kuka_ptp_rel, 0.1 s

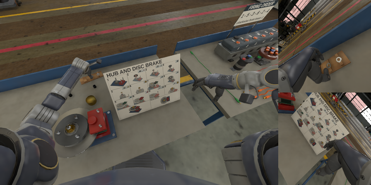R joints 94 66 -75 113 91 -80 -30, 380 -308 210, 0 0 -100, 70 71 0, 82, tips 15 -2 125, 24 95 126, 6 95 126, -10 40 66, -22 39 59. L joints 41 53 -67 58 18 -58 49, 654 362 37, 4 3 -100, -86 -50 -5, 18, tips 16 -24 107, 17 -71 108, 6 -43 74, -10 -40 66, -21 -39 60. Torso joints 627. Base. Head 0 57. Camera 103 0 654, 54 0 -84, 0 -100 0

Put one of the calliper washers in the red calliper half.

R: GRIP(81.9)
L: PTP_REL {A1 -0.36, A2 -0.37, A3 0.03, A4 -1.21, A5 -0.31, A6 1.17, A7 0.06}
